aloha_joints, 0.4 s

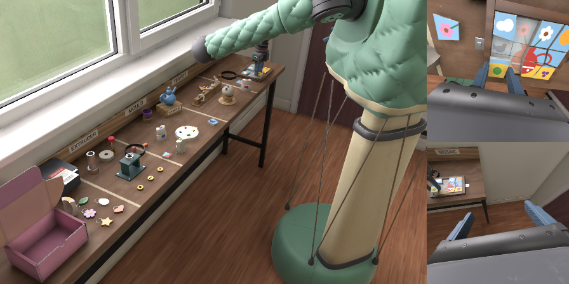R joints -3 31 -2 131 -144 66 -18, 658 -284 233, 74 34 -59, 56 -79 25, 110. L joints 51 37 -76 101 -122 85 97, 698 112 44, 0 0 -100, 57 -82 0, 38. Torso joints 828. Base. Camera -1008 1115 927, 75 -33 -57, -38 -93 4
[0.892, 0.640, -1.335, 1.763, -2.136, 1.479, 1.687, 0.35, -0.051, 0.538, -0.034, 2.282, -2.505, 1.154, -0.316, 1.00, 0.828, 0.000, 0.000, 0.000]

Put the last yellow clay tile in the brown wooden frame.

[0.881, 0.634, -1.342, 1.747, -2.155, 1.464, 1.683, 0.29, -0.051, 0.538, -0.034, 2.282, -2.505, 1.153, -0.316, 1.00, 0.828, 0.000, 0.000, 0.000]
